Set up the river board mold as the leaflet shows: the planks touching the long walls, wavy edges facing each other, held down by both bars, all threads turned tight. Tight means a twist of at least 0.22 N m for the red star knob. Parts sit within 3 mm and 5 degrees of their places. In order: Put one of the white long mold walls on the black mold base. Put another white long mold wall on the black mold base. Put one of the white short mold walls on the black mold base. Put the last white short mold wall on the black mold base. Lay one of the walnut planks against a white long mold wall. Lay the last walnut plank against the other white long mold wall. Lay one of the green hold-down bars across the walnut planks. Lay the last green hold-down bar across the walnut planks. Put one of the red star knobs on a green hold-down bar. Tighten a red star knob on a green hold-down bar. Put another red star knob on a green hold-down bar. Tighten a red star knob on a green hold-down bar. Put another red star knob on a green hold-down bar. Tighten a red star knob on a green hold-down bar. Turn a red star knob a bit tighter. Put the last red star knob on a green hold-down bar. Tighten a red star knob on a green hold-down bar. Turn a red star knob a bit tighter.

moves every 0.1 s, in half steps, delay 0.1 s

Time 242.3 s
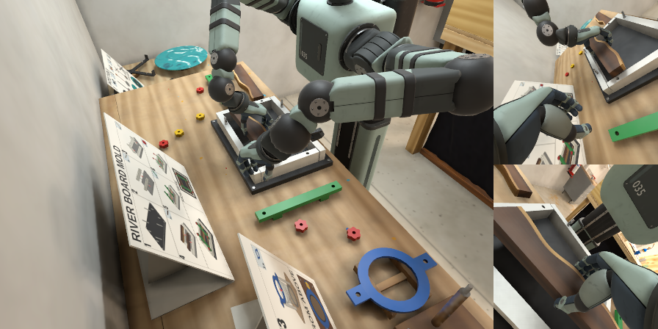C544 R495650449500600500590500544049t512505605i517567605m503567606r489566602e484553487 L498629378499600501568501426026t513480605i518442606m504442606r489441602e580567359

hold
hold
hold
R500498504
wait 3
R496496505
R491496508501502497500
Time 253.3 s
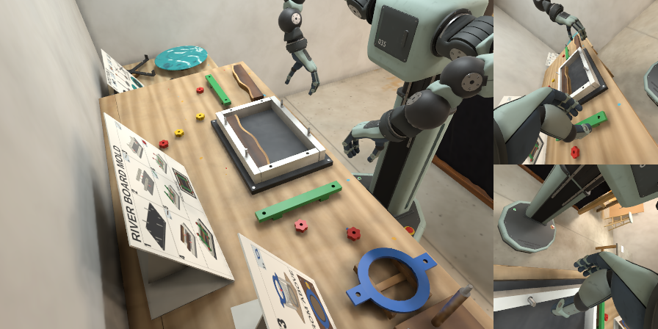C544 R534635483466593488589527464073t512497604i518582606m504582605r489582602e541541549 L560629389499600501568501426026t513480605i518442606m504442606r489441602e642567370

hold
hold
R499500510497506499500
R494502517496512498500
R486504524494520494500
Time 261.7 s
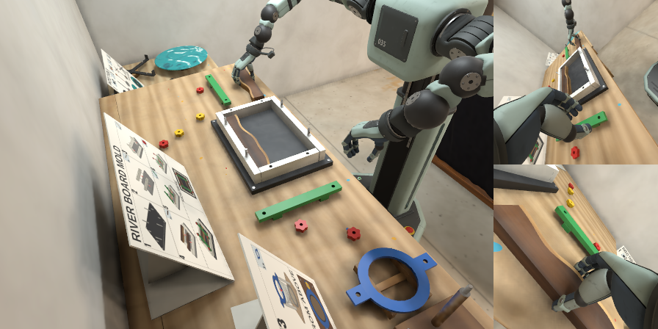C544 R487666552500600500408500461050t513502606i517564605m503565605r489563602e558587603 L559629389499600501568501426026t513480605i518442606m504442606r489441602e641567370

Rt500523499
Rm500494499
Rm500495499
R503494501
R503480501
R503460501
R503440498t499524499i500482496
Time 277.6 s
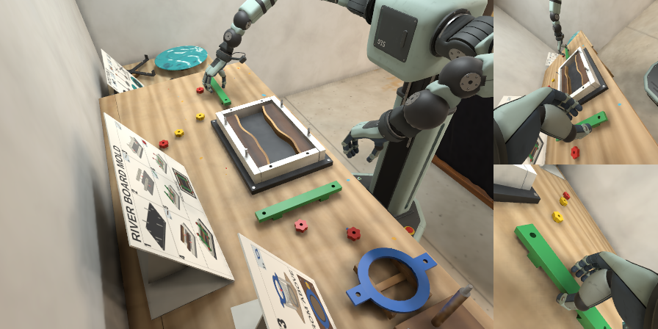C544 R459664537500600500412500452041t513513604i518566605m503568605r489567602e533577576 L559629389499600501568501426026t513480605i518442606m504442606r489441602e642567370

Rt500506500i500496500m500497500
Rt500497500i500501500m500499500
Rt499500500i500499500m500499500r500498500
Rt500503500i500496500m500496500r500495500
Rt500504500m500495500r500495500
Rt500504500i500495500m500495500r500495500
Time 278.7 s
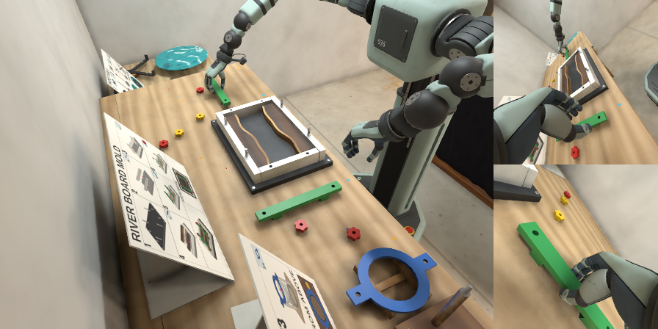C544 R459665537500600500412500452027t513518605i517558605m503556606r489554603e533577576 L559629389499600501568501426026t513480605i518442606m504442606r489441602e642567370

Rt501517496i500491498m500498499
Rt502526492i499486496m500496498r500496499
Rt502527491i499486496m500494498r501495498
Ri500485495m501493497r501494498
hold
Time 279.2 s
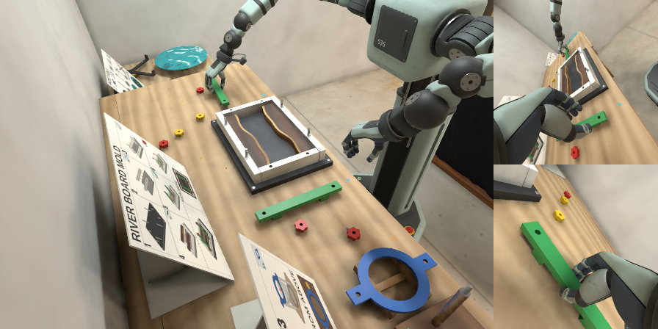C544 R459665537500600500412500452022t514521604i518556605m503555605r489553603e533577576 L559629389499600501568501426026t513480605i518442606m504442606r489441602e642567370

Rr500495498
Rm500494498
hold
R503496501
R503480501
R502460499
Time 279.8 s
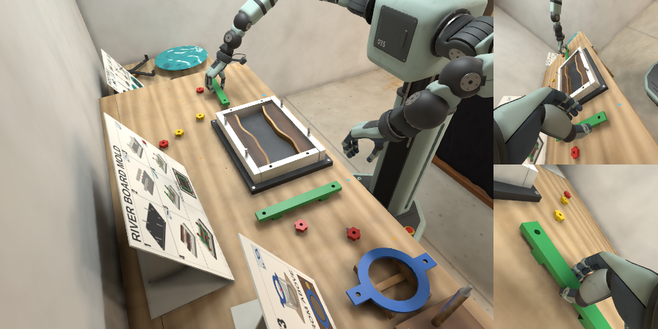C544 R459663537500600500412500452022t514520605i518556605m503555605r489553602e533576576 L559629389500600501568501426026t513480605i518442606m504442606r489441602e642567370

R506438494498496501500e512478512
R512426486500488500500
R521430469500478500500
R529446455500468500500
R532464448500462500500
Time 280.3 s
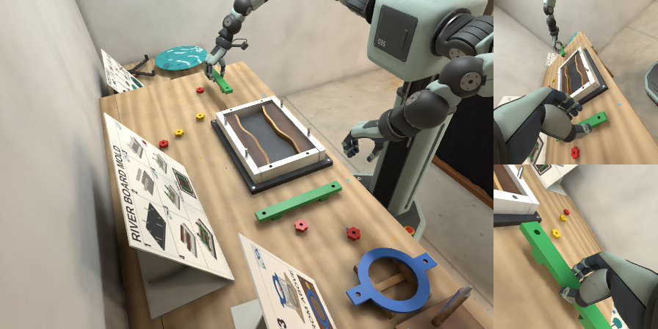C544 R463647531500600500421500439022t514520605i518556605m503555605r489553602e537569579 L559629389499600501568501426026t513480605i518442606m504442606r489441602e642567370

R534476447500462500500
R536484446500462500500t500526490r501496499
R534486447500462500500
R534486447500462500500
R534486447500462500500
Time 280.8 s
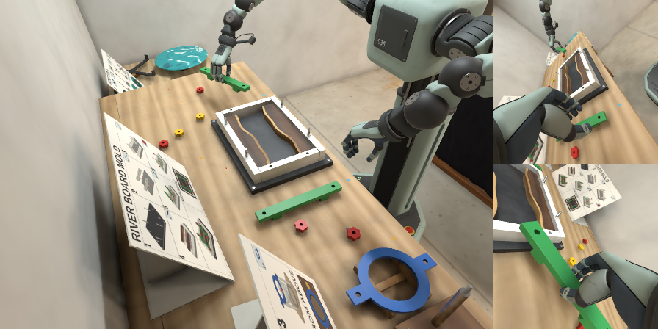C544 R471643517500600500447500415022t514521604i518556605m503555605r490553603e536565575 L559629389500600501568501426026t513480605i518442606m504442606r489441602e642567370

R535486449500462500500
R535486449500462500500
R535486449500464500500e488496472
R534486447500462500500
R534486447500462500500
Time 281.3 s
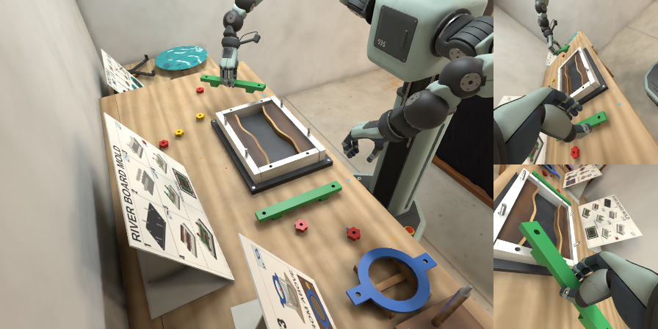C544 R480640503500600500480500402022t514521604i518556605m503555605r490553603e533562568 L559629389500600501568501426026t513480605i518442606m504442606r489441602e642567370

R534486447500462500500
R535486449500464500500
R535486449500464500500
R535486449500462500500
R535488449500462500500t499525491r501494498
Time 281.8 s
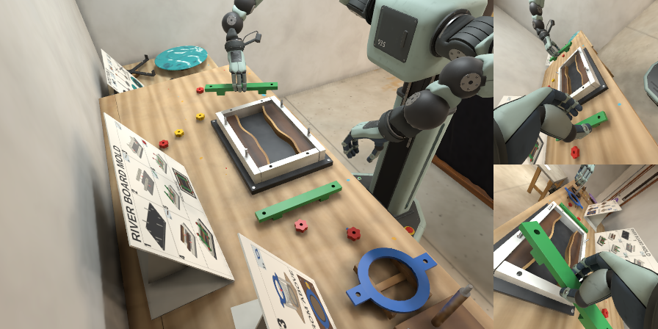C544 R489636489500600500515500401022t514521604i518556605m503555605r490553603e531559557 L559629389499600501568501426026t513480605i518442606m504442606r489441602e642567370

R535490449498462501500
R535496449498462501500
R532510456500466500500
R525524464500474500500
R516534479500484500500
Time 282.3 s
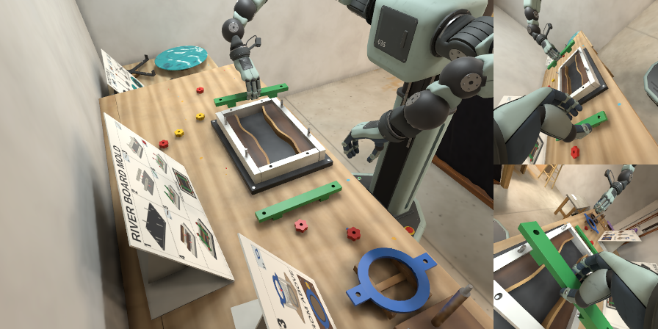C544 R497638476500600500545500411022t513521604i518556605m503555605r490553603e528560544 L559629389499600501568501426026t513480605i518442606m504442606r489441602e642567370

R508538493
R503530501
R502516503
R502506503
hold
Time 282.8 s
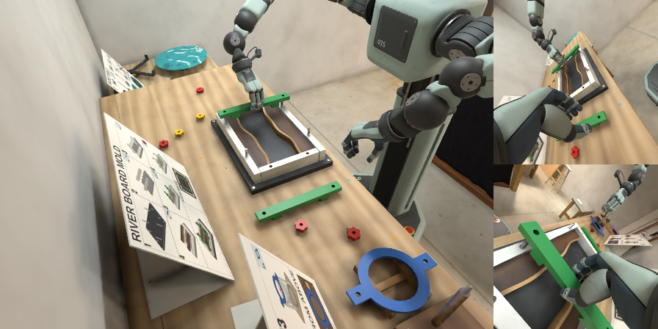C544 R498645475500600500548500412022t513521604i518556605m503555605r490553603e526563542 L559629389499600501568501426026t513480605i518442606m504442606r489441602e642567370

hold
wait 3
R500498504
hold
hold
hold
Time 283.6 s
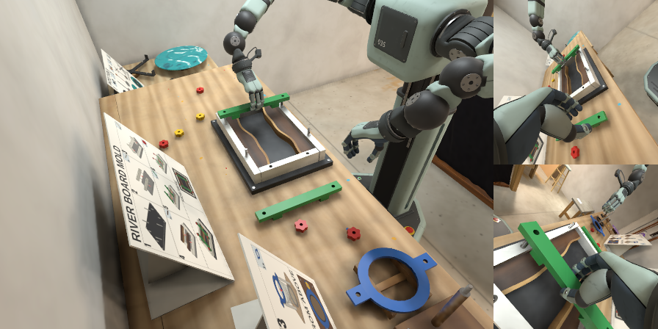C544 R497645475500600500548500412022t513521604i518556605m503555605r490553603e526563542 L559629389499600501568501426026t513480605i518442606m504442606r489441602e642567370

R500500504500496500500
R500502504
R500504504500496500500
R502504503t501525491
R502504503500498500500
R502506503
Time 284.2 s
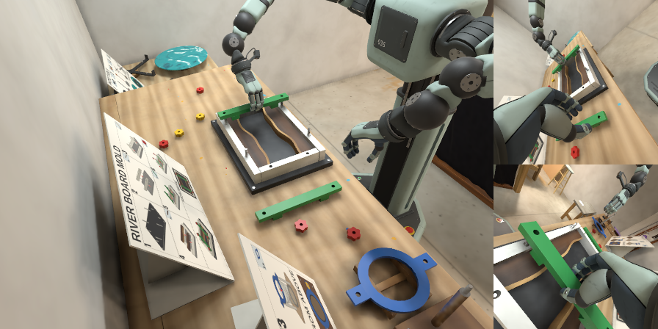C544 R497646476500600500550500413022t513521604i518556605m503555605r490553603e526564541 L559629389499600501568501426026t513480605i518442606m504442606r489441602e642567370

R501506502
R501506502
hold
hold
hold
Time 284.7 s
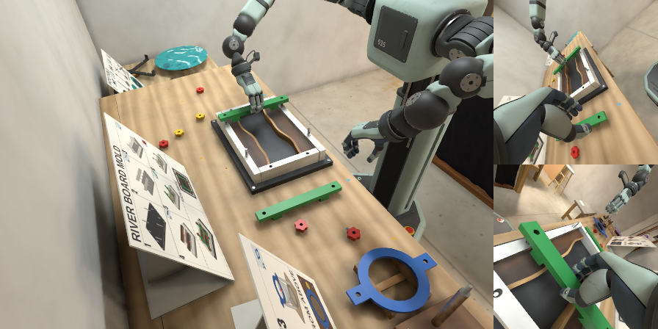C544 R497648476500600500550500414022t513521604i518556605m503555605r490553603e526565541 L559629389499600501568501426026t513480605i518442606m504442606r489441602e642567370

R504508502
R503518501
R501522502
R501520502
R504516502
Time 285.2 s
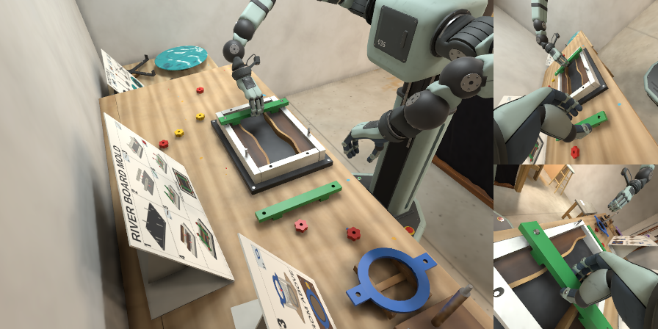C544 R497652475500600500550500414022t513521604i518556605m503555605r490553603e525568540 L559629389499600501568501426026t513480605i518442606m504442606r489441602e642567370

R504508502
R502502503
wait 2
R501500502
hold
Rt500513497i499492498m500497499r500497499
Rt499500500i500500501m500499500r500500501
Rt500499500i500501500m500501500r500501500
Rm500501500
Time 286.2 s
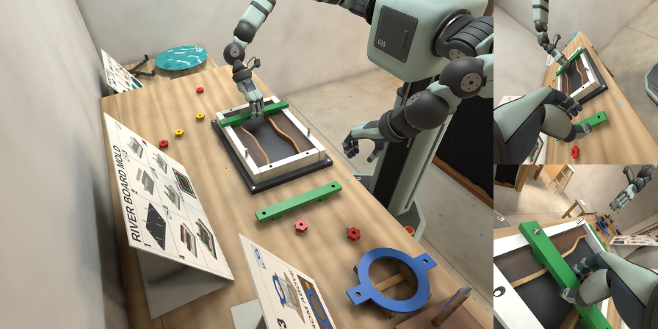C544 R497653475500600500550500414025t513519605i518557606m503555605r490554603e525568539 L559629389499600501568501426026t513480605i518442606m504442606r489441602e642567370

Rt500500499i500501500m500501500r500501499
Ri500501500m500502500r500502500
Rt500496500i500505500m500505500r500505500
Rt499496500m500505500r500508500
Rt499498501
Ri499500500
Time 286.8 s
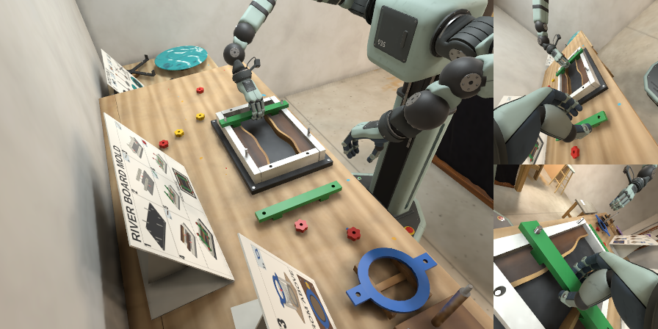C544 R497654475500600500550500414034t513515604i518563605m503561605r490562603e525568539 L559629389499600501568501426026t513480605i518442606m504442606r489441602e642567370

Rt500501500
hold
Rt500501500
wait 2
R502480503 L497482502500502500500t500503500i500497500m500497500r500497500
R502458503 L488472500500504500500t500506500i500494500m500494500r500494500
R503438505500502500500e510472513 L467488499498512501500t500509500i500491500m500491500r500491500
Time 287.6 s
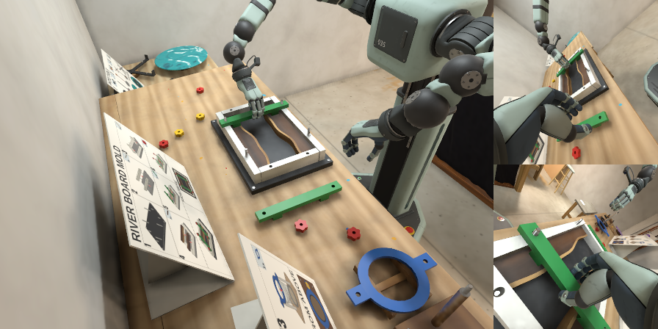C544 R497649476500600500550500414033t513516605i517562605m503562605r490563603e525566540 L558626389499600501567501425031t513482605i518439606m504439606r489439602e640565370

R502428511500506500500e512468521 L443516499500522500500t500508500i500492500m500492500r500492500
R499426522500514500500e517464536 L425542495499528498500
R500432535500524500500 L415558494498530501500
R502452543500530500500 L418566495498528501500
R502468547500532500500 L424566496498528501500
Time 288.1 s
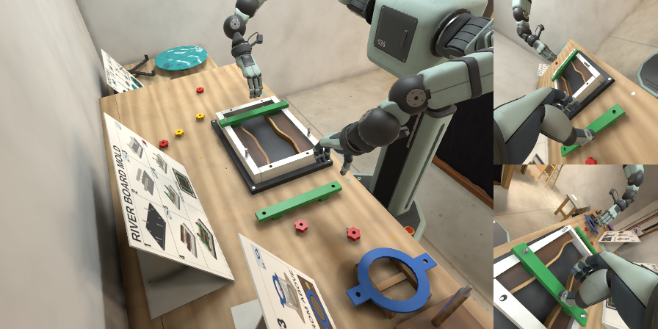C544 R497632482499600500536501407033t513516605i517562605m503562605r490563603e531556552 L538638387500600500547500412046t513490605i518431606m504431606r489431602e612562375

R504478546499532498500 L431562497500526500500
R502484543499532498500 L442556497500520500500
R501488541500530500500 L461548497499514503500
R502490536500526500500 L478536499499508503500
R505490527500520500500 L493524500498504501500
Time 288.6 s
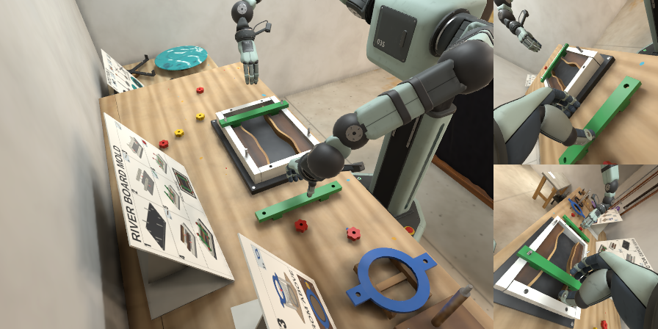C544 R497629493500600500508500400033t513516605i517562605m503562605r490563603e537554567 L524652386500600500530500405046t513490605i518431606m504431606r489431602e592574382

R504492519500514500500 L499516498
R502496511
L503502501
L501500502
hold
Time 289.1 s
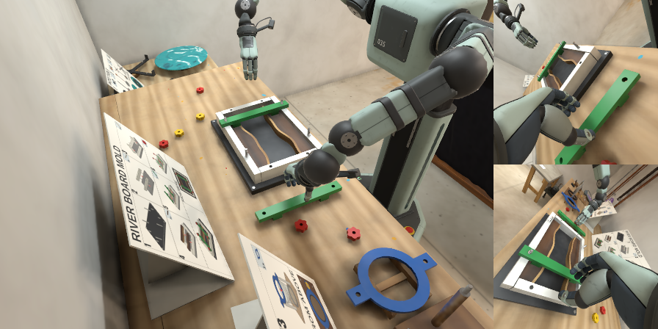C544 R497628495500600500502500400033t513516605i517562605m503562605r490563603e538554569 L524654386500600500530500405046t513490605i518431606m504431606r489431602e590575383

hold
hold
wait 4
L504514502
L504530502
L504538502501502502500
